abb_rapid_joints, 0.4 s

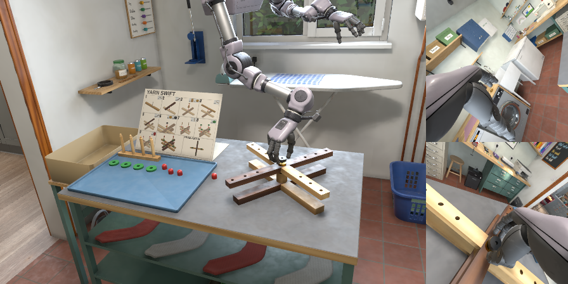R joints 13 0 60 -34 -89 118, 416 -377 120, 0 1 -100, -38 -93 0, 40, tips 15 19 124, 23 74 125, 5 75 125, -11 40 66, -27 38 59. L joints -32 61 139 13 -36 28, 419 318 436, 42 2 -91, -80 47 -36, 96, tips 15 12 123, 26 -105 124, 5 -106 125, -16 -106 122, -40 -102 103. Torso joints 730. Base. Camera 886 -1393 691, -56 72 -41, 81 58 -7
T_ROB_R: MoveAbsJ [12.6,0.0,60.2,-33.6,-88.8,117.6], vmax, fine, tool0;
T_ROB_R: g_MoveTo 40.4;
T_ROB_R: Set_thumb [14.8,19.2,124.3];
T_ROB_R: Set_index [23.0,74.5,125.2];
T_ROB_R: Set_middle [5.0,74.6,125.2];
T_ROB_R: Set_ring [-11.3,40.0,66.0];
T_ROB_R: Set_little [-27.1,37.7,59.4];
T_ROB_L: MoveAbsJ [-31.8,61.0,138.7,12.7,-35.7,27.5], vmax, fine, tool0;
T_ROB_L: g_MoveTo 96.0;
T_ROB_L: Set_thumb [15.0,12.0,123.1];
T_ROB_L: Set_index [25.9,-105.4,124.4];
T_ROB_L: Set_middle [5.0,-106.2,125.3];
T_ROB_L: Set_ring [-16.1,-106.3,121.7];
T_ROB_L: Set_little [-39.7,-102.0,103.2];
Set_torso [729.7];
Set_base [0.0,0.0,0.0];

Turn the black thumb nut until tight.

T_ROB_R: MoveAbsJ [-2.4,2.0,77.4,-35.3,-62.4,78.5], vmax, fine, tool0;
T_ROB_R: g_MoveTo 40.2;
T_ROB_R: Set_thumb [14.4,18.9,124.3];
T_ROB_R: Set_index [22.7,74.9,125.7];
T_ROB_R: Set_middle [5.0,74.0,124.9];
T_ROB_R: Set_ring [-11.5,40.0,66.1];
T_ROB_R: Set_little [-27.4,37.8,58.8];
T_ROB_L: MoveAbsJ [-31.7,60.7,138.7,12.8,-35.8,27.2], vmax, fine, tool0;
Set_base [0.0,0.1,0.0];
